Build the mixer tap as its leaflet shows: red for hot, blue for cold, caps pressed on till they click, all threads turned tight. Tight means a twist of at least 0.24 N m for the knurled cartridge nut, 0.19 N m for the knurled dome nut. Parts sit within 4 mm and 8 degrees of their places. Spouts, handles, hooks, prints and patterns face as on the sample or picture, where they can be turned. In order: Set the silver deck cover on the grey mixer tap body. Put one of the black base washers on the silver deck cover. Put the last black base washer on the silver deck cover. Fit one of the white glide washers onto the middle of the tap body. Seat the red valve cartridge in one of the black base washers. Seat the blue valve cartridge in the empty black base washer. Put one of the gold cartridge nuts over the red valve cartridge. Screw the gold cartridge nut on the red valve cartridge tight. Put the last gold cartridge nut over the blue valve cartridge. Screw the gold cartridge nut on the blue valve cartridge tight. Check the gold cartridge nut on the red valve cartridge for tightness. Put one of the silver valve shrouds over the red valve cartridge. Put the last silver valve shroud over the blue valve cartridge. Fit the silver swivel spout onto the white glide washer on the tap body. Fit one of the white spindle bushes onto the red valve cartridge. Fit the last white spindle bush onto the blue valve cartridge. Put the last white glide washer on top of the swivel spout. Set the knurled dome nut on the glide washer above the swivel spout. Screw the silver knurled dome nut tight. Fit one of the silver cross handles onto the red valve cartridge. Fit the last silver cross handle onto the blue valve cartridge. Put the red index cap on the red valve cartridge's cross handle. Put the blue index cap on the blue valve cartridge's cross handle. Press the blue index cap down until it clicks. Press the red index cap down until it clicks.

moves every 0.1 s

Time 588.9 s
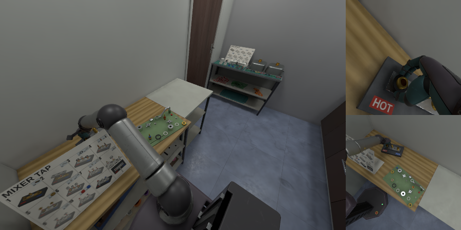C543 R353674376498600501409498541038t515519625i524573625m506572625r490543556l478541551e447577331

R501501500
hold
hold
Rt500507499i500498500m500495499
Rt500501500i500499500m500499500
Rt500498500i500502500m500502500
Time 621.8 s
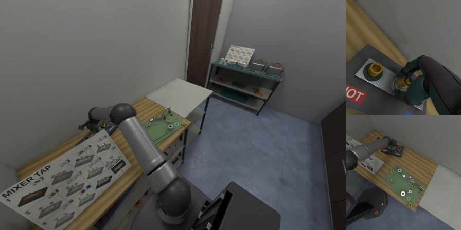C543 R359672393499600501409499540027t515523624i524565625m506564625r490543556l478542551e452583340

hold
hold
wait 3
Rt501512497
R501500500t500506499i500498499m500498499
R501501500t500499500i500501500m500501500
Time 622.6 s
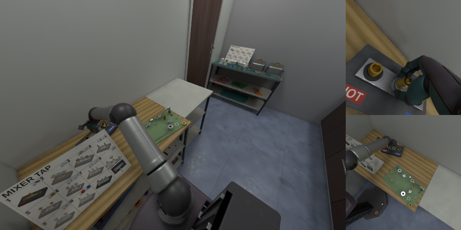C543 R359672393499600501409499541027t515522624i524565625m506564625r490543556l478542551e453583340

Rt500498500i500503500m500502500
Rt500496500i500504500m500504500
R501501499t500493500i500510500m500510500r500499502l500499502
Rt500493500i500508500r500497504l500499503
Rt500499500r500498507l501497504
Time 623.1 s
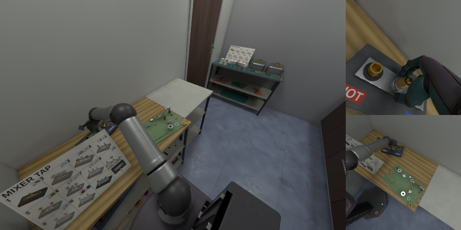C543 R359673393499600501409498541041t515516624i524573625m506572625r490542557l478541552e453583340

Rt500502500l501499505
R501493500t500503500r500500504
R501483500l500500503
R504467501t500501500r500500502
R509453503500501500500l500500502
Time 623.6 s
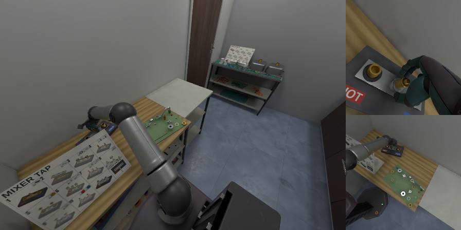C543 R359669393499600501409498541043t515517624i524576625m506575625r490541565l478539558e453581340

R524453508
R542464514500502500500
R558478519500503500500
R566487523
R569493523500503501500
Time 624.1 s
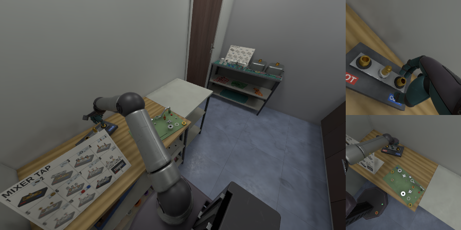C543 R374656399499600501410498543043t515518624i524576625m506575625r490541565l478539559e466569340

R570495524500503501500
R571497523500504500500
R571498524
R571499523500503500500
R571500524500503500500
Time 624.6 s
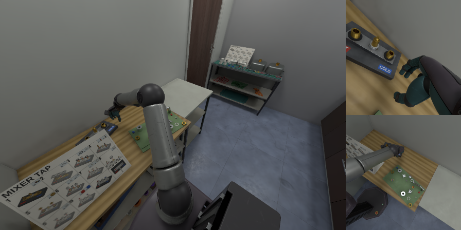C543 R398655407498600501412498547043t515518624i524576625m506575625r490541565l478539559e485563343

R570500523500504500500
R570501523
R570501523500503500500
R571501524500503500500
R571502523500504501500
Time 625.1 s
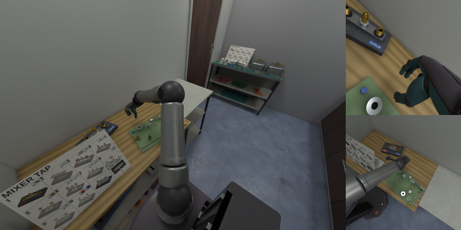C543 R428656418498600502414497551043t515518624i524576625m506575625r490541565l478539559e503562345

R571503523
R570504523500503500500
R570505523500503500500
R570506524500504500500
R570507523500504500500
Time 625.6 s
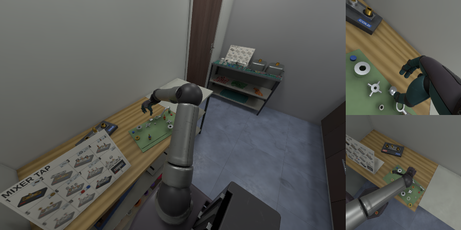C543 R453656426497600502416497554043t515518624i524576625m506575625r490541565l478539559e517564345

R569510523500503500500
R568512523500503500500
R559515519500503500500
R545515514
R528512508
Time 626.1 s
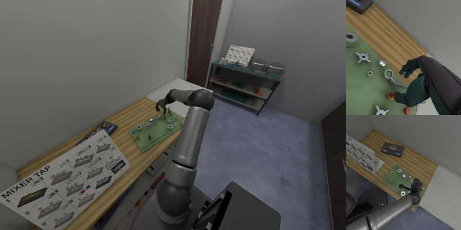C543 R477662435497600501419497558043t515518624i524576625m506575625r490541565l478539559e529571346

R514507503
hold
R502501499
hold
hold
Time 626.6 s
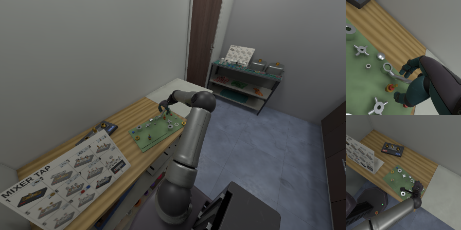C543 R481664436497600502419497558043t515518624i524576625m506575625r490541565l478539559e531573347

hold
hold
hold
R499498498
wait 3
R500500499t500501500i500499500m500499500
R500502498t500505500i500495500m500495500
R500504498
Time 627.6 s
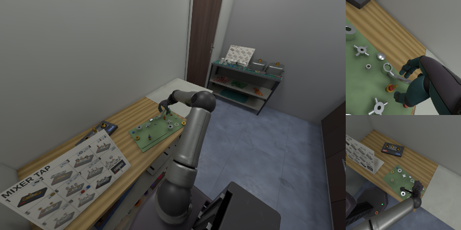C543 R481664436497600502419497558040t515519624i524574625m506574625r490541565l478539559e531573347

R500505498t500505500i500495500m500495500
R501506498t500504500i500495500m500496500
R501506498t500504500
R501506498t500504499
R501506498t500502500
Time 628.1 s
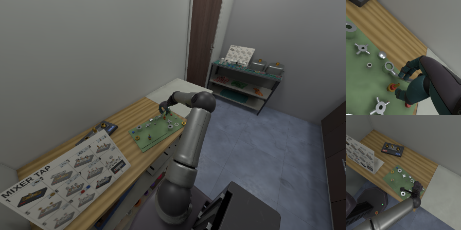C543 R481666435497600502419497558026t515526624i524567625m506568625r490541565l478539559e531574347

R501506497501500500500t500503499i500498499m500498499
R501507497t500500501i500501500m500499500
R500507498t500499500i500501500
R500507498m500501501
R500508499
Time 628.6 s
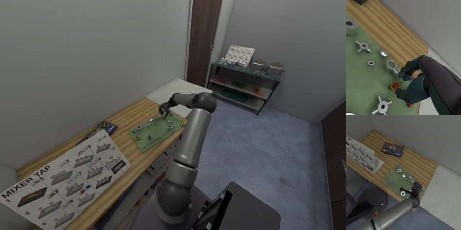C543 R481669435497600502419497558025t515527624i524567625m506567625r490541565l478539559e532575348

R500512499
R500517499
R500517499
R500514499
hold
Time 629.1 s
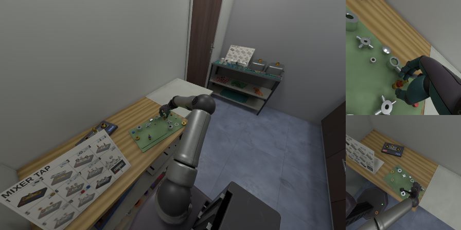C543 R481675435497600502419497558026t515526624i524567625m506567626r490541565l478539559e532579350

R500503498
hold
hold
hold
hold
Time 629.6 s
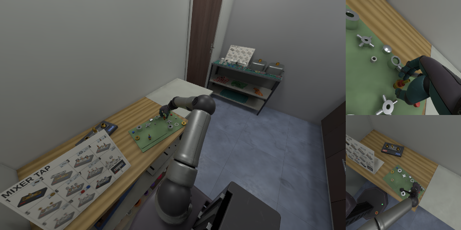C543 R481676435497600502419496558026t515526624i524567625m506567625r490541565l478539559e533579350

hold
R500499499t500504500i500496500m500495500
R501499500
Rt500504500i500496500m500494499
Rt500503500i500496500m500494499
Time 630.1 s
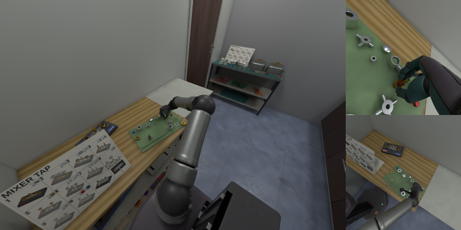C543 R481676435497600502419497558017t515530624i524563625m506561625r490541565l478539559e532579350

Rt500503500i500496500m500495500
Rt500503500i500495500m500501500
Rt500499500i500495500m500501500
Ri500495500
Ri500495500
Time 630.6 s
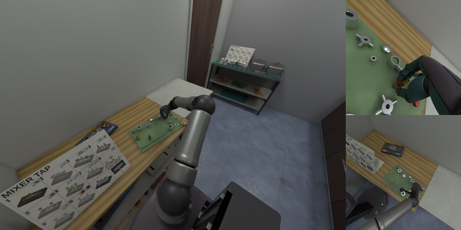C543 R481676435497600502419497558013t515530624i524557626m506561625r490541565l478539559e532579350

Rt500504499i499499499m500498499
Rt501509498i499498498m500496498r500500498l501500498
Rt501507499i499499499m500497499r500500497
R500496499i499497499l501500497
R500490498t501506499i499496499r500500497
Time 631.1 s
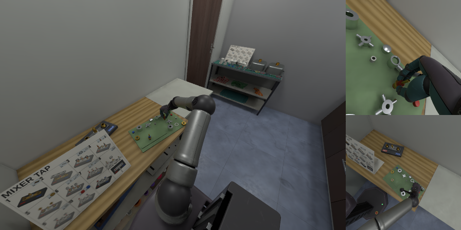C543 R481676435497600502419497558010t515533624i523557625m506558625r490541563l479539557e532579350

R500484499t501507498i499495498m500498499r500500497l500500498
R500478498l500500498
R500476499t501508498i499494498m500496499r500500497l500501498
R500476499t501509498i499493498l501501498
R500481499t501510497m500496498r500501497l500501498
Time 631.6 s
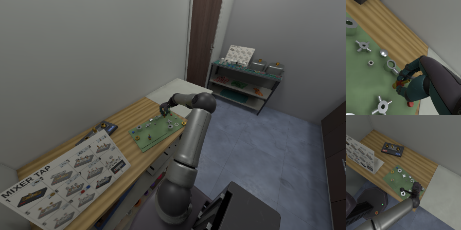C543 R481668435497600502419497558009t515533624i524556625m506557625r490541559l479540553e532575348

R500487499t501512497i499493498m499495498l500501498
hold
Ri498492497r499501499l500501499
Rm500495498l500501499
hold
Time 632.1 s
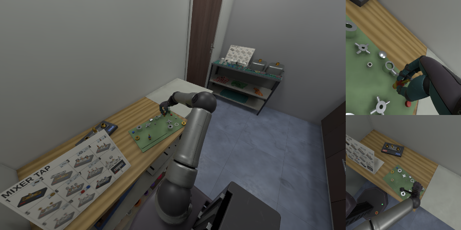C543 R481666435497600502419497558008t514534624i524556625m506557625r490542557l478542551e531574347

Rt502512496r500501499
R497496497
R492491495
R479485489
R462482481
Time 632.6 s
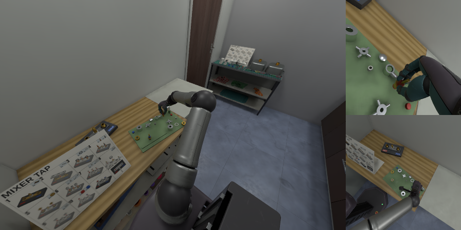C543 R478664434497600502419496558007t514534624i524556625m506557625r490543556l478542551e530572346

R447482474
R439484470
R435487469499500501500
R434489468
R434490468
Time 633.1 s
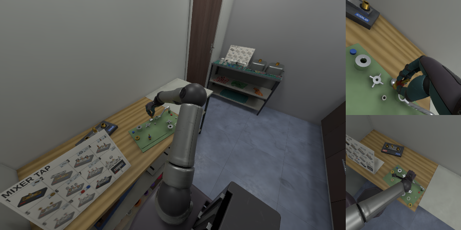C543 R454659423497600502419496558007t514534624i524556625m506557625r490543556l478542551e519563343

R434491467
R434492468
R433493468
R433494468
R433494468
